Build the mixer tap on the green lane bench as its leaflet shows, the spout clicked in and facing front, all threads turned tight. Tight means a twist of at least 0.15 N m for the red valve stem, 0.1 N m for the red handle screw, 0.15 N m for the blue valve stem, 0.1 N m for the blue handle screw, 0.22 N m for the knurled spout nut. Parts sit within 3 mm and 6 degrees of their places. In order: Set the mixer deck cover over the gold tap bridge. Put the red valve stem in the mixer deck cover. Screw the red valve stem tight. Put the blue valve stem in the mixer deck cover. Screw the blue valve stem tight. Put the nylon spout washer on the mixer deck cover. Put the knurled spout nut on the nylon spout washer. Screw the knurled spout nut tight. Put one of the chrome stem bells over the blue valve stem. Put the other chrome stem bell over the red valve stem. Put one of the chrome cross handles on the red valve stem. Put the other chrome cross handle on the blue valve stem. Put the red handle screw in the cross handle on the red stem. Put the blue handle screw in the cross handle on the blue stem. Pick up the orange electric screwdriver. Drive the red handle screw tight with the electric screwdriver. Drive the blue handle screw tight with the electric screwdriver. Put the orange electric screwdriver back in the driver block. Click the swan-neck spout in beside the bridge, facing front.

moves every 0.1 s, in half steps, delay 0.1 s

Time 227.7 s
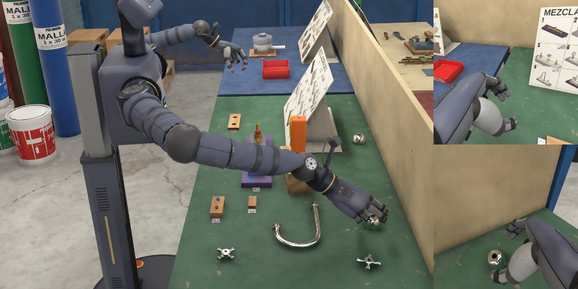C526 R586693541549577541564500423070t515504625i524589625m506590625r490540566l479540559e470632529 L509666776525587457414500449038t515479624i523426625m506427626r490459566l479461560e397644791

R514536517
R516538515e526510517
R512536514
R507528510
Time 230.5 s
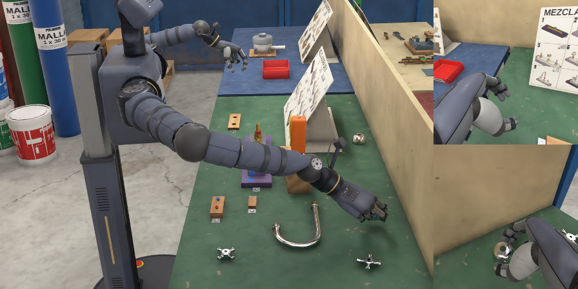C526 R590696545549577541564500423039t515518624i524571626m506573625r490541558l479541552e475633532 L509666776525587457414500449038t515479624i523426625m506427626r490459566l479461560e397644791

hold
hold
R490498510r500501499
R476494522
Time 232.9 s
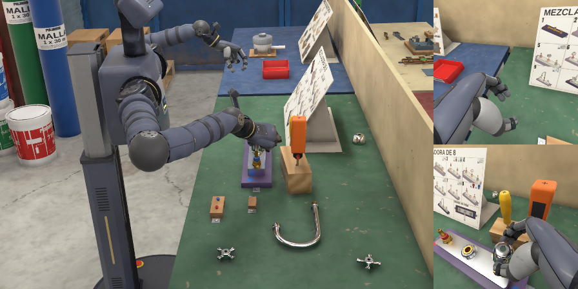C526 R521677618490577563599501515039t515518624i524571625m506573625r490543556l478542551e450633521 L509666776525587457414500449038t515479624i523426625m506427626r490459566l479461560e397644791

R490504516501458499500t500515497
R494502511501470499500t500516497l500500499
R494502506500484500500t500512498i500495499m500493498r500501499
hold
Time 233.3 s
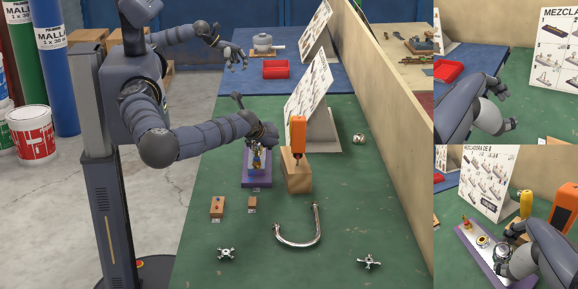C526 R518678621474577559591500541039t515518624i524571625m506573625r490543556l478542551e455632523 L509666776525587457414500449038t515479624i523426625m506427626r490459566l479461560e397644791

hold
R501506499
R503514500
R501526499
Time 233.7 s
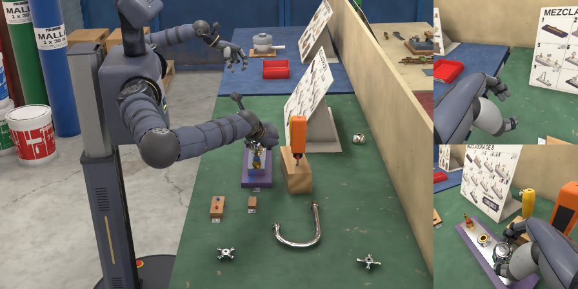C526 R518679621473577558591500542039t515518624i524571625m506573625r490543555l478542550e456632523 L509666776525587457414500449038t515479624i523426625m506427626r490459566l479461560e397644791

R500536500
R500536500e507500504
R499528501
R500516500
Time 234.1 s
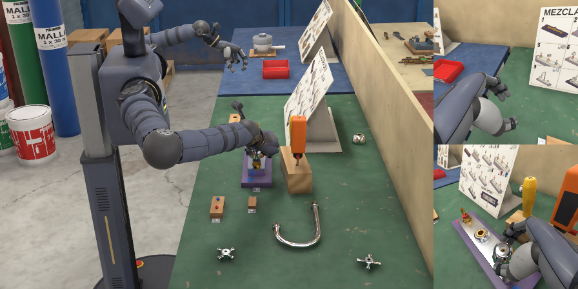C526 R518686621473577558591500542039t515518624i524571625m506573625r490543555l478542550e458633523 L509666776525587457414500449038t515479624i523426625m506427626r490459566l479461560e397644791

R500510500
Rt500514498i499495499
R499506499t499516497i499494499m500492498
Rt499517497i499493499
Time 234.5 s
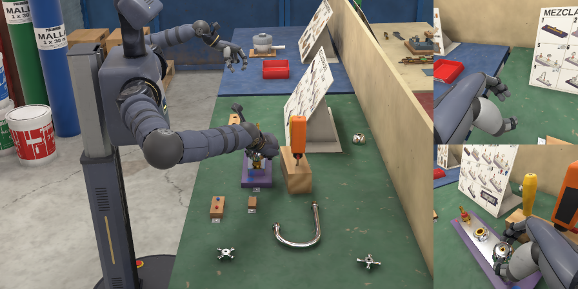C526 R518687621473577558591500542039t516518624i524571625m506573625r490543555l478542550e458633524 L509666776525587457414500449038t515479624i523426625m506427626r490459566l479461560e397644791

Rt499518497m500491498
Ri499492498
R500504500
R500500500
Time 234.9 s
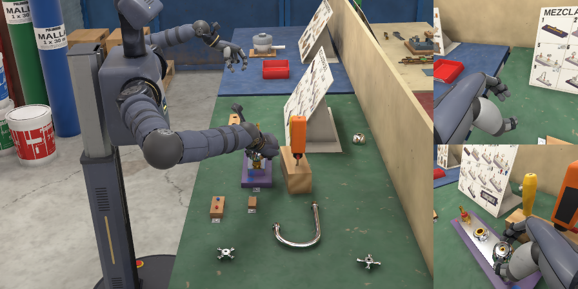C526 R518687621473577558591500542039t516518624i524571625m506573625r490543555l478542550e458633524 L509666776525587457414500449038t515479624i523426625m506427626r490459566l479461560e397644791

hold
R503502500
hold
R501502501
R499502501t499517497i499493499
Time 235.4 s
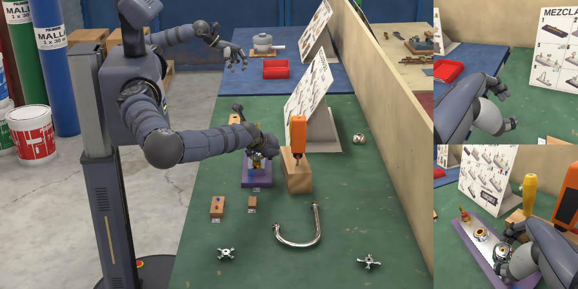C526 R519687621473577558591500542039t515518625i524570625m506573625r490543555l478542550e458633524 L509666776525587457414500449038t515479624i523426625m506427626r490459566l479461560e397645791

hold
R497502500
hold
R496504499t499515497i499494498m500492497
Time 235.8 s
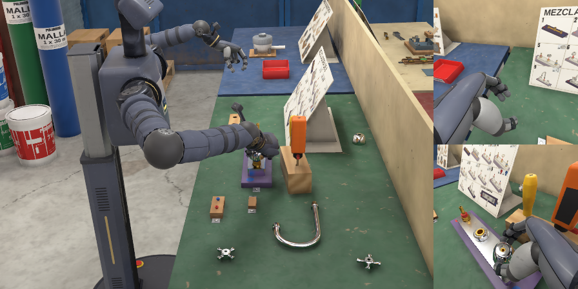C526 R518687621473577558591500542039t515518624i524570625m506573625r490543555l478542550e458633524 L509666776525587457414500449038t515479624i523426625m506427626r490459566l479461560e397645791

Ri499494499m500492498
R497502497t499514498
Rt500516497i499493498m500491497
R500502497t500517497i499492498m500490497
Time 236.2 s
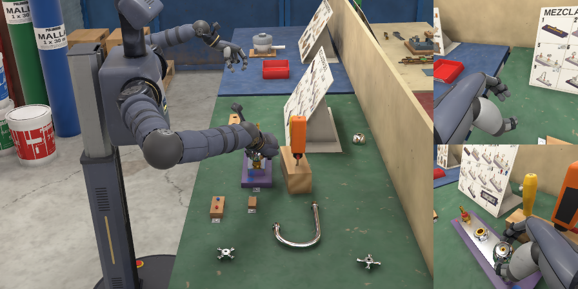C526 R518687621473577558591500542039t514519624i524571626m506574625r490543555l478542550e458633523 L509666776525587457414500449038t515479624i523426625m506427626r490459566l479461560e397645791

R501502499t501511498i499495499m500493498
R503500500
Rt501512498
R503500500
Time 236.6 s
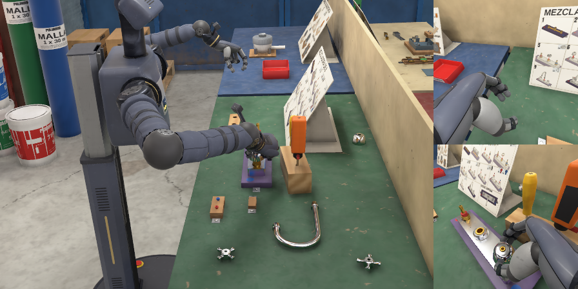C526 R518687621473577558591500542039t513518624i524570625m507574625r490543555l478542550e458633523 L509666776525587457414500449038t515479624i523426625m506427626r490459566l479461560e397645791

hold
R500500500
hold
R500500500
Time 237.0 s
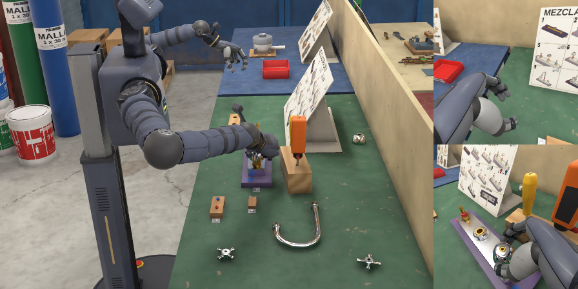C526 R518687621473577558591500542039t513518624i524570625m507573625r490543555l478542550e458633524 L509666776525587457414500449038t515479624i523426625m506427626r490459566l479461560e397645791

R500502500t502513498m499493498
hold
R500502500
hold
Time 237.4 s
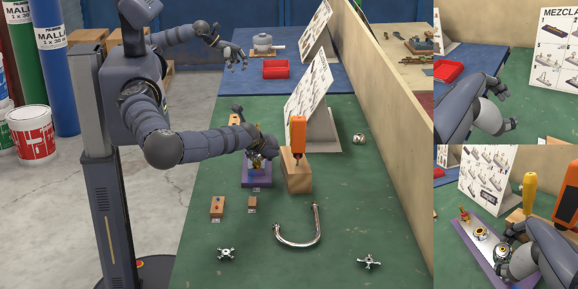C526 R518687621473577558591500542039t514518624i524570625m506573625r490543555l478542550e458633524 L509666776525587457414500449038t515479624i523426625m506427626r490459566l479461560e397645791

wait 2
R500506500
R500510500
R500516500
R500520500
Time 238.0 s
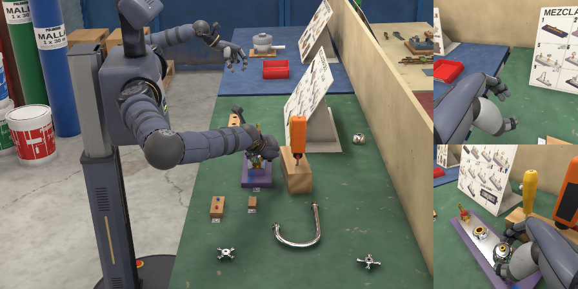C526 R518689621473577558591500542039t514518624i524570625m506573625r490543555l478542550e458633524 L509666776525587457414500449038t515479624i523426625m506427626r490459566l479461560e397645791

R499522499t500514498
R500518500t499513498
R500508500
hold
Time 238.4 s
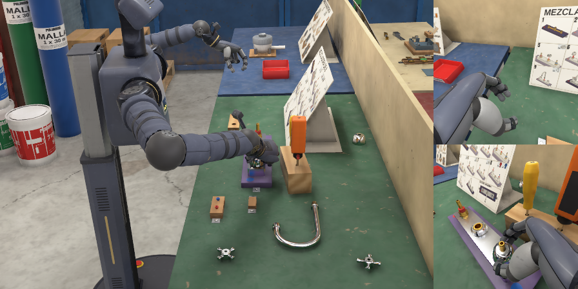C526 R518692621473577558591500542039t515518624i524571625m506573625r490543555l478542550e459634524 L509666776525587457414500449038t515479624i523426625m506427626r490459566l479461560e397645791

hold
hold
Rt500509499i500496499m500495499
Rt500503500i500499500m500498500
Rt500499500i500501500m500501500
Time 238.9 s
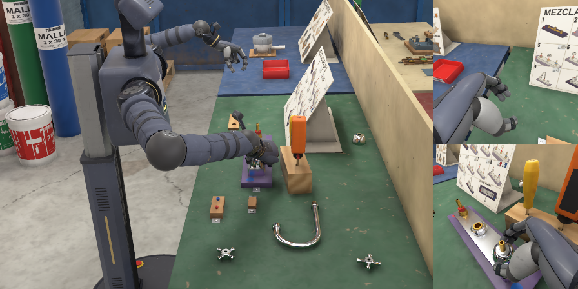C526 R518693621473577558591500542039t515518624i524571625m506574625r490543555l478542550e459634524 L509666776525587457414500449038t515479624i523426625m506427626r490459566l479461560e397645791

Rt500498500i500502500m500502500
Rt500497500i500504500m500503500
Rt500496500i500504500m500504500
Rt500491500i500512500m500510500r500498504l501498502
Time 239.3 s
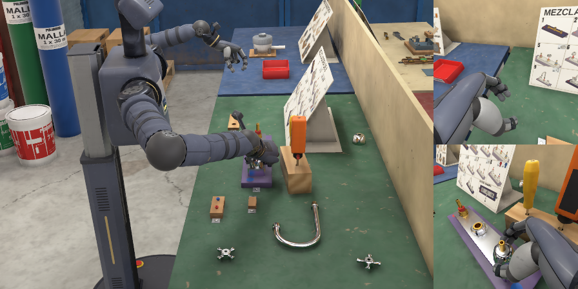C526 R518693621473577558591500542044t515515624i524573626m506576625r490543555l478542550e459634524 L509666776525587457414500449038t515479624i523426625m506427626r490459566l479461560e397645791

Rt500494500i500511500m500508500l501498505
Rr500498507l500499504
Rr500500504l500499506
Rr500500502
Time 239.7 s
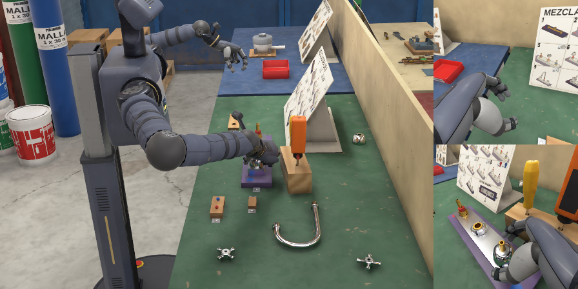C526 R518693621473577558591500542061t515508625i524585626m506585625r490541560l478540554e459634524 L509666776525587457414500449038t515479624i523426625m506427626r490459566l479461560e397645791

Rr500500502l501500504
Rr500500502l501500502
hold
Rr500500502
Re501496501 Le499494499
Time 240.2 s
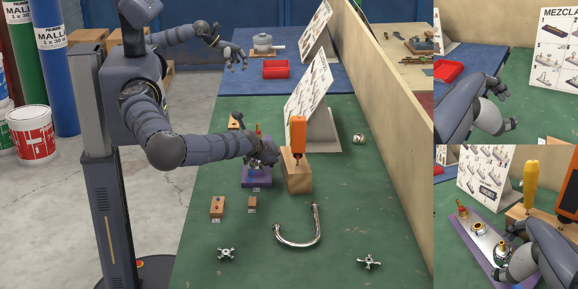C526 R518693621473577558591500542062t515508625i524585626m506585625r490541564l479539559e459634524 L509666776525587457414500449038t515479624i523426625m506427626r490459566l479461560e397645791

R500492500r500499501 L500492500
R500478500r500499501e500476500 L500478500e500476500
R500464500e500462500 L500464500e500462500
R500450500e500452500 L500450500e500452500
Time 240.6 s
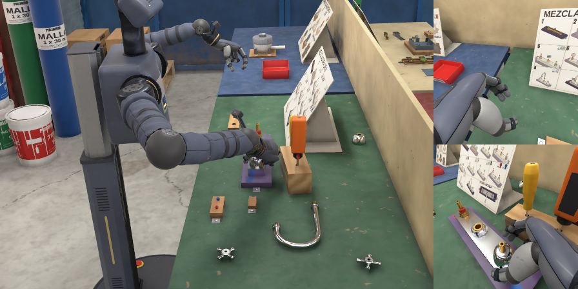C526 R518691621473577558591500542062t515508625i524585626m506585625r490540566l479539560e459632524 L509664776525587457414500449038t515479624i523426625m506427626r490459566l479461560e397642791

R500444500e497452500 L500444500e501452501
R500450500e497456500 L500450500e501456501
R499462499e499464499 L500462500e500464500
R500462500e500462500 L500462500e500462500
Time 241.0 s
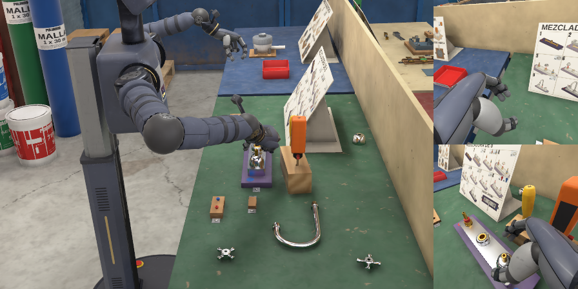C526 R518680621473577558591500542062t515508625i524585626m506585625r490540566l479539560e459622524 L509653776525587457414500449038t515479624i523426625m506427626r490459566l479461560e398632791

R500462500e500460500 L499460499e499460499
R500458500e500456500 L499458499e500458500
R500460500e500460500 L500460500e500460500
R500464500e501462501 L500464500e500460500
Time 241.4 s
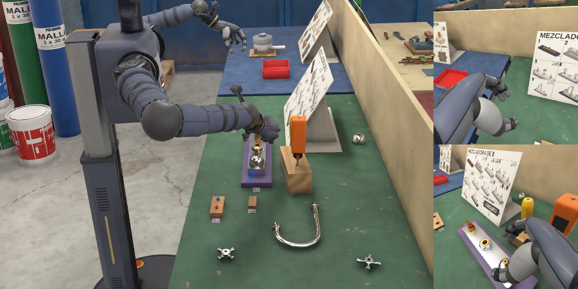C526 R518671621473577558591500542062t515508625i524585626m506585625r490540566l479539560e459614524 L509644776525587457414500449038t515479624i523426625m506427626r490459566l479461560e397624791

R500472500e503464500 L500472500e499464499
Re504476501 L500486500e499476499
R500496500
hold
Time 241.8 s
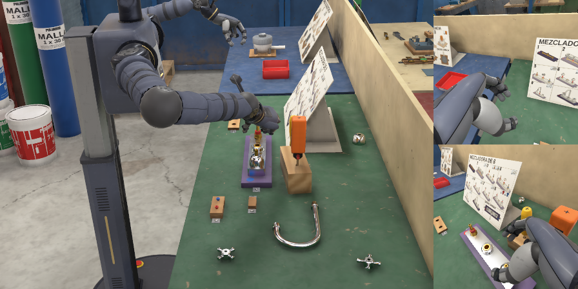C526 R518665621473577558591500542062t515508625i524585626m506585625r490540566l479539560e460606524 L509638776525587457414500449038t515479624i523426625m506427626r490459566l479461560e397616791

hold
hold
R501494487500502500500
R504486470500508500500
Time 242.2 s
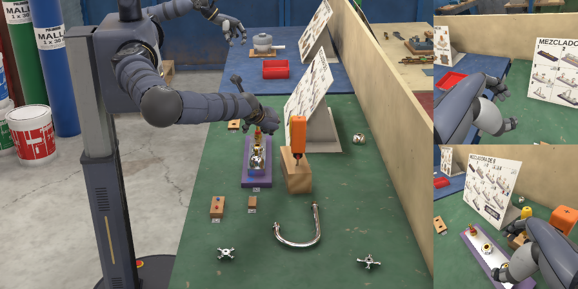C526 R518665621473577558591500542062t515508625i524585626m506585625r490540566l479539560e460606524 L509639776525587457414500449038t515479624i523426625m506427626r490459566l479461560e397617791

R511474443499516499500
R515462422496522499500
R518450401493530499500
R520442388492536500500
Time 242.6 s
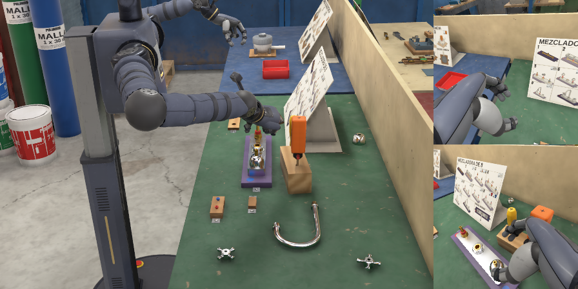C526 R521660610480578560595500532062t515508625i524585626m506585625r490540566l479539560e449607521 L509639776525587457414500449038t515479624i523426625m506427626r490459566l479461560e397617791

R521438384492542500500
R522436382489544500500
R522436382489544500500e448518502
R524438384490542502500e465520502
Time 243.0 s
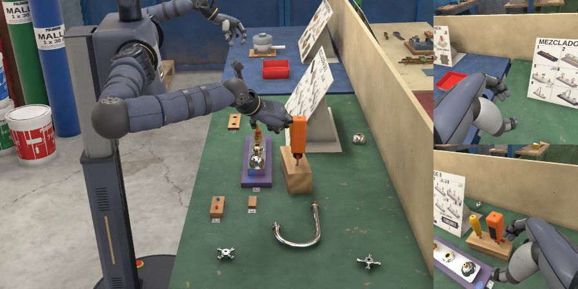C526 R525647585498582558600501503062t515508625i524585626m506585625r490540566l479539560e431610519 L509638776525587457414500449038t515479624i523426625m506427626r490459566l479461560e397617791

R524444387492540500500
R523454391492536500500
R520470405493528502500
R517484422494518500500
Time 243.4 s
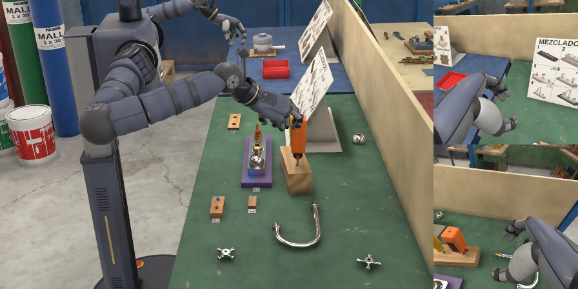C526 R530636560514585551596500473062t515508625i524585626m506585625r490540566l479539560e424613520 L509638776525587457414500449038t515479624i523426625m506427626r490459566l479461560e397617791

R513494446496512501500
R508498466
hold
R500500497499502499500
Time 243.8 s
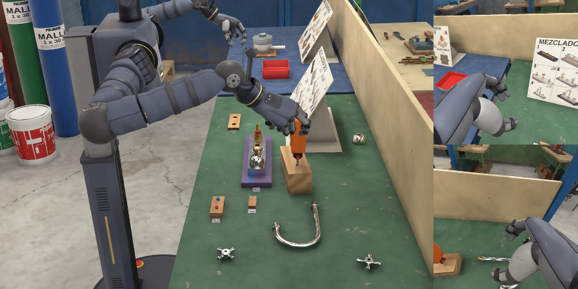C526 R533634547518586547593500464062t515508625i524585626m506585625r490540566l479539560e424613520 L509638776525587457414500449038t515479624i523426625m506427626r490459566l479461560e397617791

hold
R500500500500500500500
hold
hold
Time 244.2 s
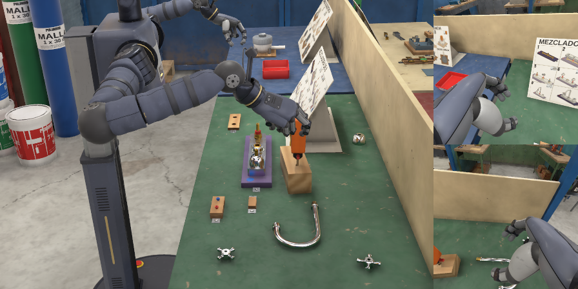C526 R533633547519587547593500463062t515508625i524585626m506585625r490540566l479539560e424613520 L509638776525587457414500449038t515479624i523426625m506427626r490459566l479461560e397617791

B500500501
B500500508
B500500520
R501498501 L499500501 B500500535
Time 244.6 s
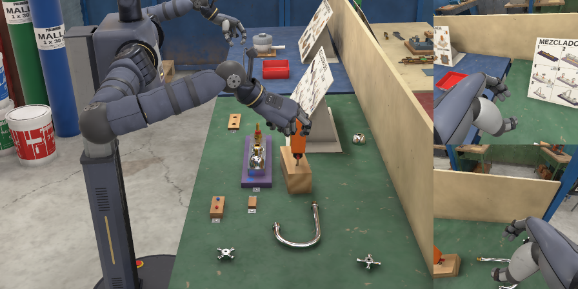C526 R534634548518586547593500464062t515508625i524585626m506585625r490540566l479539560e425613520 L508638776526587458414500449038t515479624i523426625m506427626r490459566l479461560e396617790

R501498504 B500500548
L497500503 B500500559
R501500504 L497500503 B500500567
B500500573
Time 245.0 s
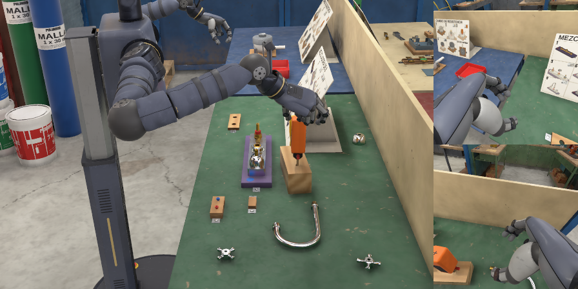C526 R548633565512586549597500476062t515508625i524585626m506585625r490540566l479539560e444613523 L491638788531587461422500438038t515479624i523426625m506427626r490459566l479461560e379617787

L499500501 B500500575
B500500574
B500500570
B500500564
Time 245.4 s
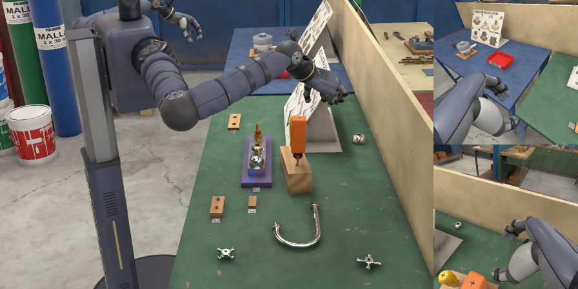C526 R565634597501586550600500498062t515508625i524585626m506585625r490540566l479539560e473613533 L461638802539587469437500422038t515479624i523426625m506427626r490459566l479461560e351617776

B500500554
L501500499 B500500543
R500500497 B500500530
L503500497 B500500516
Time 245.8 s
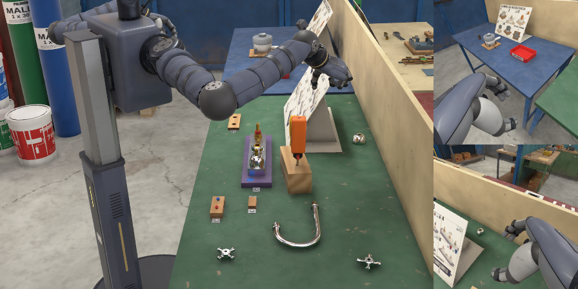C526 R572633624492587549599500515062t515508625i524585626m506585625r490540566l479539560e493613545 L436639809544587476451500413038t515479624i523426625m506427626r490459566l479461560e332617764

R500500494 L504500499
hold
hold
hold
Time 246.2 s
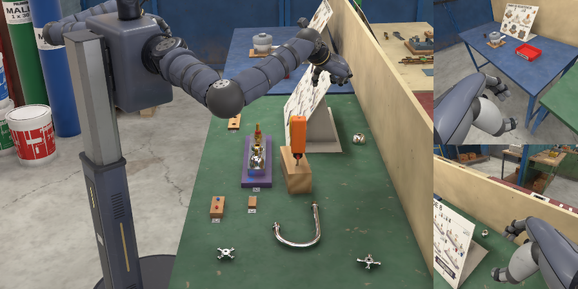C526 R573634628491587549598500518062t515508625i524585626m506585625r490540566l479539560e496613547 L432639809544587477454500411038t515479624i523426625m506427626r490459566l479461560e329617762

hold
R504500501497494497500t500498500i500502500m500503500
R509502503493484496500
R517504505486470492500
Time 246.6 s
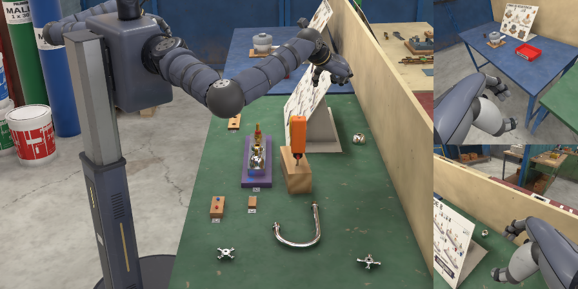C526 R574634627491587548598499521064t515507625i524586626m506586625r490540566l479539560e496613547 L432639809544587477454500411038t515479624i523426625m506427626r490459566l479461560e329617762

R523506508480458489500
R528508511474450486500
R531508511471444483500
R531508511473440479500
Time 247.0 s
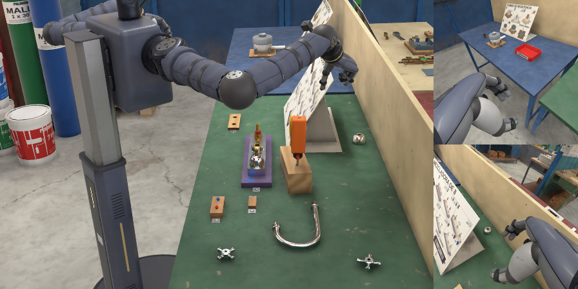C526 R579635628486595529586497551066t515506625i524587626m506588625r490540566l479539560e503609551 L432639809544587477454500411038t515479624i523426625m506427626r490459566l479461560e329617763

R530508512474438475500
R528508511477438472500
R528510508481438471500
R528512508485440469500
